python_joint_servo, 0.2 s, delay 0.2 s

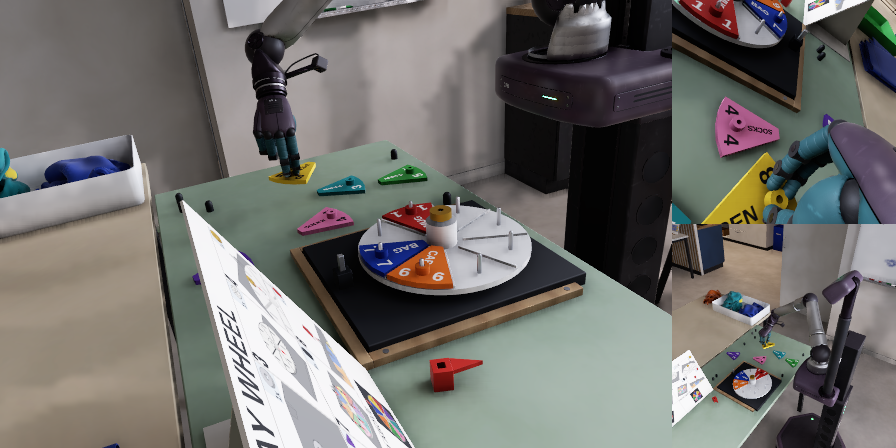R joints 49 60 31 77 10 58 -112, 546 -163 83, 0 0 -100, 24 97 0, 10, tips 16 34 125, 24 58 125, 6 60 125, -9 41 58, -21 40 52. Torso joints 719. Base. Camera 758 813 448, -25 -86 -45, -93 34 -12
arm.servo_j([0.856, 1.055, 0.541, 1.344, 0.178, 1.010, -1.957])
arm.gripper.move(0.010)
arm.move_thumb(0.016, 0.034, 0.125)
arm.move_index(0.024, 0.058, 0.125)
arm.move_middle(0.006, 0.060, 0.125)
arm.move_ring(-0.009, 0.041, 0.058)
arm.move_little(-0.021, 0.040, 0.052)
torso.move(0.719)
base.move(0.000, 0.000, 0.000)

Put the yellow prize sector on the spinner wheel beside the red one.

arm.servo_j([0.863, 0.876, 0.587, 1.711, 0.365, 0.579, -1.733])
arm.gripper.move(0.000)
arm.move_thumb(0.017, 0.050, 0.120)
arm.move_index(0.023, 0.052, 0.123)
arm.move_middle(0.006, 0.051, 0.121)
arm.move_ring(-0.010, 0.042, 0.057)
arm.move_little(-0.021, 0.041, 0.052)
